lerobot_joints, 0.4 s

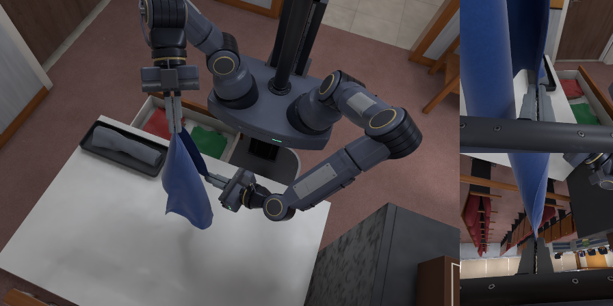R joints 62 22 108 91 -49 59 -163, 499 -140 1365, 71 36 -61, -44 90 2, 2. L joints 5 49 21 93 44 53 -120, 462 -79 1080, -18 -92 -35, -98 19 0, 2. Torso joints 589. Base. Camera 808 71 1940, -45 -13 -88, -36 93 5
{"right_j1.pos": 62.4, "right_j2.pos": 21.9, "right_j3.pos": 108.2, "right_j4.pos": 90.8, "right_j5.pos": -49.5, "right_j6.pos": 58.9, "right_j7.pos": -162.5, "right_grip.pos": 2, "left_j1.pos": 4.9, "left_j2.pos": 49.0, "left_j3.pos": 21.5, "left_j4.pos": 93.1, "left_j5.pos": 44.1, "left_j6.pos": 53.2, "left_j7.pos": -119.9, "left_grip.pos": 2, "t1.pos": 589.4, "forward.pos": 0.0, "left.pos": 0.0, "turn_left.pos": 0.0}

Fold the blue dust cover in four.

{"right_j1.pos": 67.2, "right_j2.pos": 12.8, "right_j3.pos": 110.5, "right_j4.pos": 88.8, "right_j5.pos": -49.0, "right_j6.pos": 66.0, "right_j7.pos": -150.7, "right_grip.pos": 0, "left_j1.pos": 1.4, "left_j2.pos": 41.3, "left_j3.pos": 18.7, "left_j4.pos": 94.9, "left_j5.pos": 40.3, "left_j6.pos": 53.3, "left_j7.pos": -112.1, "left_grip.pos": 0, "t1.pos": 589.5, "forward.pos": 0.2, "left.pos": 0.1, "turn_left.pos": 0.0}
